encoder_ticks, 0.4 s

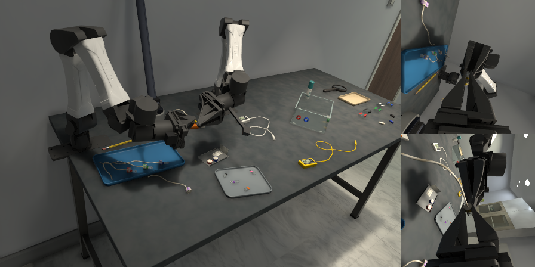R joints 20 -1 146 -43 30 84, 307 -29 173, 17 98 -11, 10 9 99, 16. L joints 32 -7 144 -31 34 -95, 334 -10 171, 1 -99 -16, 15 -16 98, 8. Camera 941 -508 634, -65 54 -54, 57 81 12
2277,2037,3706,1564,2394,3005,16,2415,1974,3692,1690,2437,965,8

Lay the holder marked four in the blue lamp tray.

2279,2039,3705,1563,2400,3005,11,2416,1973,3694,1691,2431,958,0
